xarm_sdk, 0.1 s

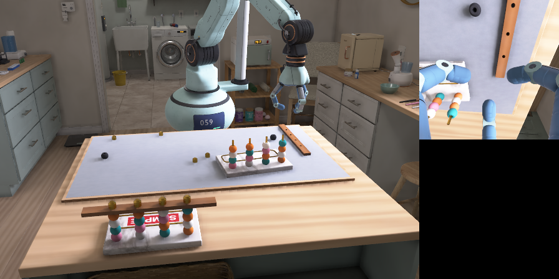R 544 150 144, 1 0 -100, 56 83 1, 48, tips 0 -32 133, 27 16 133, -27 16 133. Base. Camera 1562 -448 516, -88 27 -38, 30 95 -1
arm.set_servo_cartesian([543.7, 150.4, 143.8, 179.7, 0.6, 145.6])
arm.set_gripper_position(285)
arm.move_thumb(0.0, -32.3, 132.6)
arm.move_index(27.3, 15.7, 132.6)
arm.move_middle(-27.5, 15.8, 132.6)
base.move(0.0, 0.0, 0.0)

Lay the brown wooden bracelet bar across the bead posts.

arm.set_servo_cartesian([525.6, 173.2, 133.8, 179.7, 0.6, 154.6])
arm.move_thumb(0.0, -32.4, 132.9)
arm.move_index(27.6, 16.2, 132.4)
arm.move_middle(-28.0, 16.5, 132.5)
base.move(0.0, 0.2, 0.0)
